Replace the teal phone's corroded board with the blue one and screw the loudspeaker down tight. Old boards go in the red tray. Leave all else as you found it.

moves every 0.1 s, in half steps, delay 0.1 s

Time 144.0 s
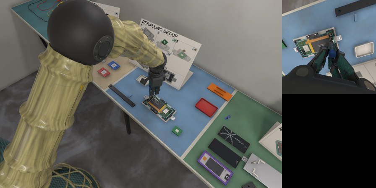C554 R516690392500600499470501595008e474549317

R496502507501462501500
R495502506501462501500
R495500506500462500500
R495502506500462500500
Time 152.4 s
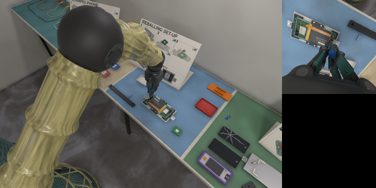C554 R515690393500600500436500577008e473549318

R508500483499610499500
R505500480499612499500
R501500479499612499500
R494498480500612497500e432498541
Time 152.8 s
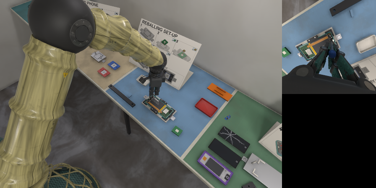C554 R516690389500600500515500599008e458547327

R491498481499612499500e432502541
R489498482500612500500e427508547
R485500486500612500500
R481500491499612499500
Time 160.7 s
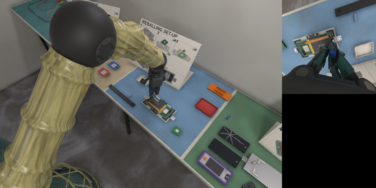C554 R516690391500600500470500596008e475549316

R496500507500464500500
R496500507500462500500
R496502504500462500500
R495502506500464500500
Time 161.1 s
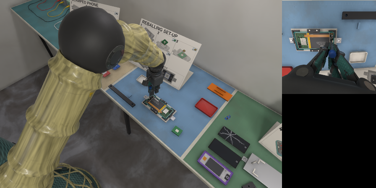C554 R515690393500600500445500583008e479550313

R495502506500464500500
R493500505501464501500
R494502503501462501500
R494502503500466500500
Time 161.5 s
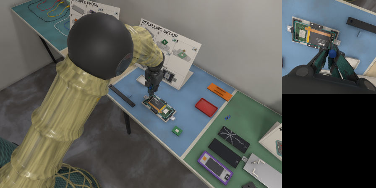C554 R514690394500600500424500565008e483552311

R496502502500480500500
hold
hold
R500502500500498500500
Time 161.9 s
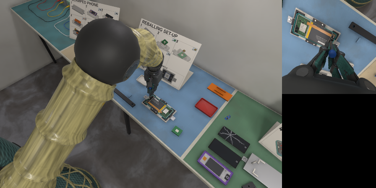C554 R514690394500600500416500554008e484552310

R496502502500484500500
R494502503500470500500
R493502502500462500500
R493502502500462500500
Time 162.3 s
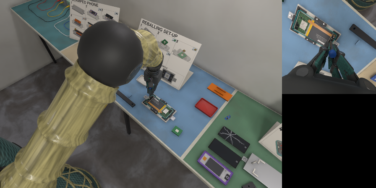C554 R513690395500600500409500541008e487554308

R493502502500462500500
R492502500501460501500
R492502500501462501500
R492502500500462500500
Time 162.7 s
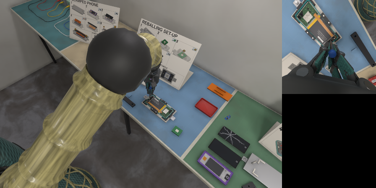C554 R512690395500600500401500512008e491556305

R492502500500462500500
R492500500500462500500
R493502499501462501500
R493502499501460501500
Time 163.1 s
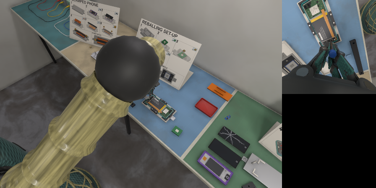C554 R510690395501600500401501483008e495558302

R491502498500460500500
R491502498500462500500
R491502498499462501500
R493500496500462503500
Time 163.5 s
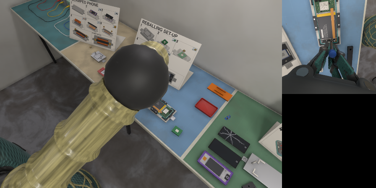C554 R509690395501600500409501458008e498559300

R494500495501462501500
R494502495500462500500
R494502495500462500500
R493500496500462500500
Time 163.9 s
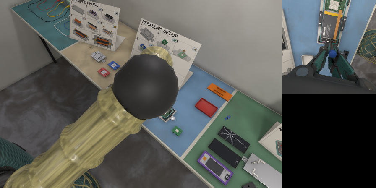C554 R507690394501600500428500431008e502562296

R494500495500462503500
R495500493500462503500
R494500492500462500500
R493500493500460500500
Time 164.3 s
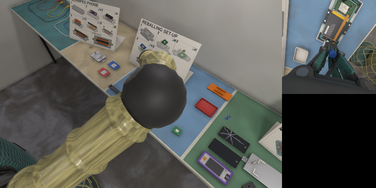C554 R506690392500600500451500413008e506564293

R495500493499462501500
R498500493499462501500
R498502493500462500500
R498502493500462500500
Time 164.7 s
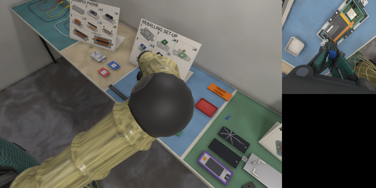C554 R506690391500600500478500402008e509567290

R497500492499462501500
R498500493499462501500
R500502492500462500500
R500500492500462500500
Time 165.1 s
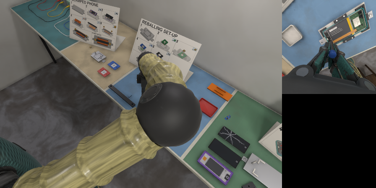C554 R506690389500600500507500400008e512570286

R501500493500462500500
R501500493499462501500
R501500493499460501500
R503500494500460500500
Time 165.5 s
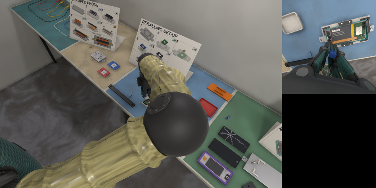C554 R506690388500600500533500405008e515572284

R503500494500462500500
R503500494500462500500
R504500493500462500500
R505500494499462501500
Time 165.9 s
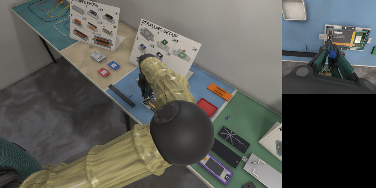C554 R506690386500600500559500419008e517575281

R504500496499462501500
R504502496500462500500
R504502496500462500500
R506500497500462500500
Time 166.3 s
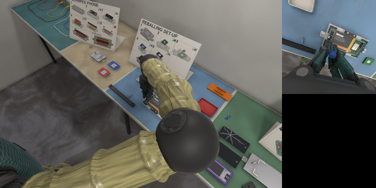C554 R508690385500600500582500443008e521579278

R506500497500462500500
R506500497500466500500
R504500498500478500500
R500500500
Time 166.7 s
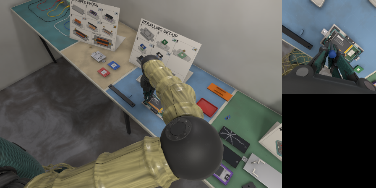C554 R509690384500600500594500466008e522582276

hold
hold
R500500500499492499500
R503498500500484500500
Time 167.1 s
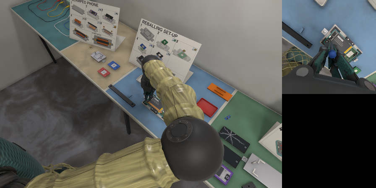C554 R509690384500600500595500468008e522582276

R503498500500480500500
R503498500500478500500
R503498500500478500500
R506498500500480500500
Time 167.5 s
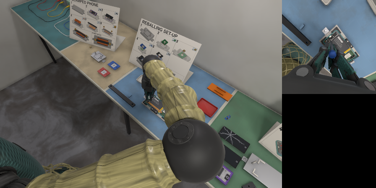C554 R510690384500600500599500483008e523583275

R506500500500482500500e507512495
R506500500500484500500
R506500503500486500500
R506498503500490500500
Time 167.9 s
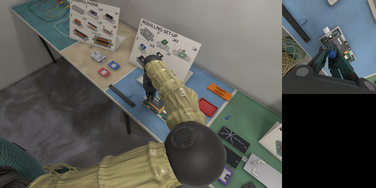C554 R512690384500600500600500497008e524585275

R504496501500492500500
R501496501500494500500
R501496501
R499496501501506499500
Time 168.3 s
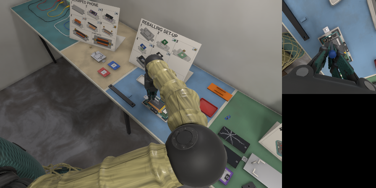C554 R513690385499600500600501502008e525585274

R490496502501542499500
R483496504500580500500e484472515
R480498506499598499500e477466522
R481500509499604499500e471462528
